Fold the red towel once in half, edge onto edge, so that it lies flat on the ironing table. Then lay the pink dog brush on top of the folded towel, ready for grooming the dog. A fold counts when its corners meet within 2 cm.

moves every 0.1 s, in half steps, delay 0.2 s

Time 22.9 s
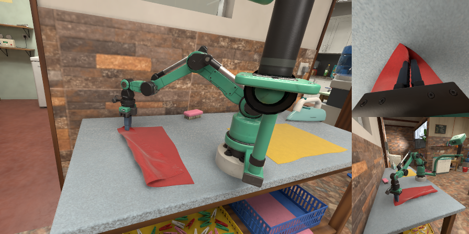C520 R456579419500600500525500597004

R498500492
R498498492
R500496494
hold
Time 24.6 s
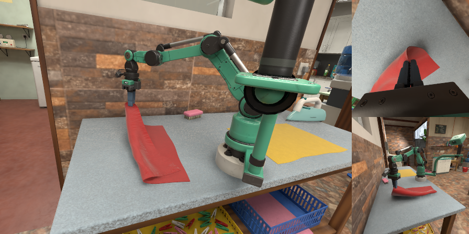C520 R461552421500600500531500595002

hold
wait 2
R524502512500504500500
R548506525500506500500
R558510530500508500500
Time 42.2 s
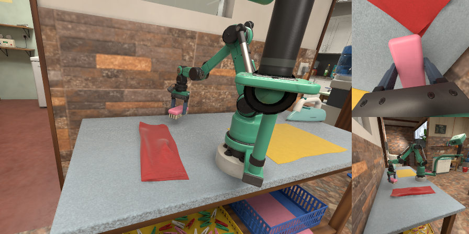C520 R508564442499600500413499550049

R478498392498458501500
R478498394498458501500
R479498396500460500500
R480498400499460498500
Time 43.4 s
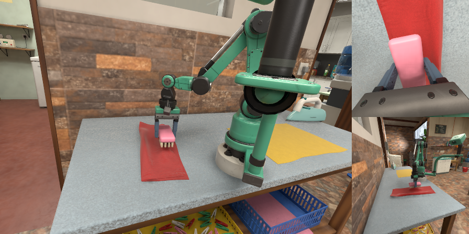C520 R497570388500600500402500479049

R498512501
R498504501
hold
hold
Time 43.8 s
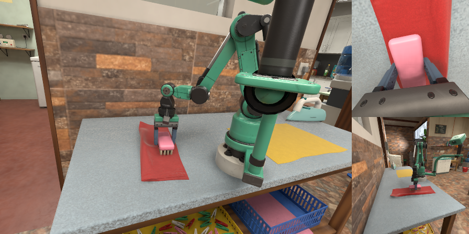C520 R496575387500600500402500479049

R500498500500500500520
hold
hold
hold
hold
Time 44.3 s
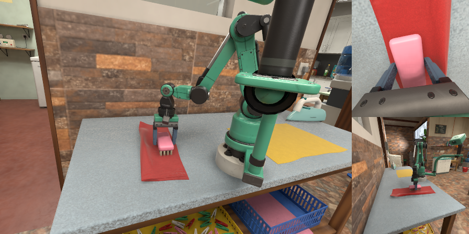C520 R496575387500600500402500479066

hold
hold
R500470500500500500504
R500440500500500500506
R501426498
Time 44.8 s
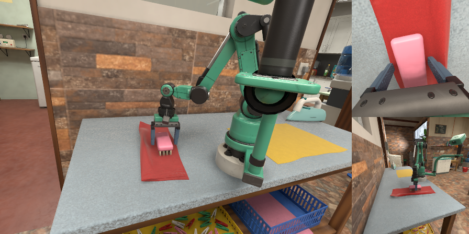C520 R496575387500600500402500479069

R500424494
R498422484
R497422474
R497422466
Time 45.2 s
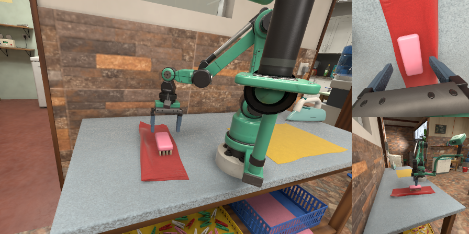C520 R496561387500600500402500479075

R498426468
R499452480
R500484492
hold
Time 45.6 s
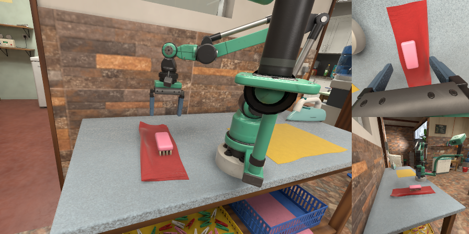C520 R496545381500600500402500478075

hold
hold
hold
hold
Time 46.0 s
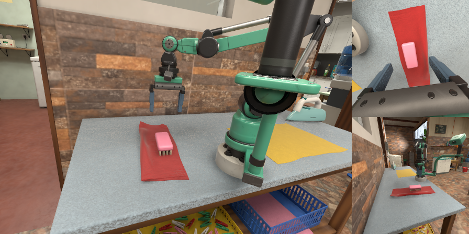C520 R496543380500600500402500479075

hold
hold
hold
hold
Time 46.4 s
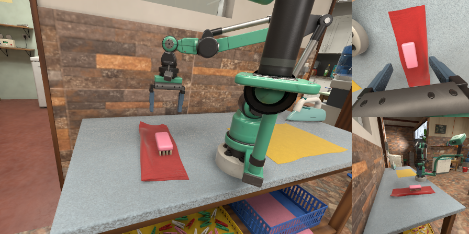C520 R496543380500600500402500479075

hold
hold
hold
hold
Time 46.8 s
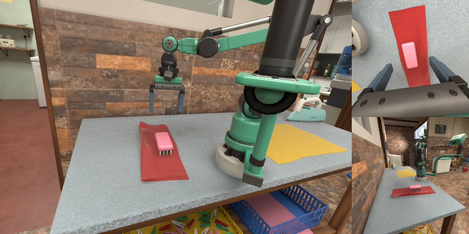C520 R496543380500600500402500479075

done
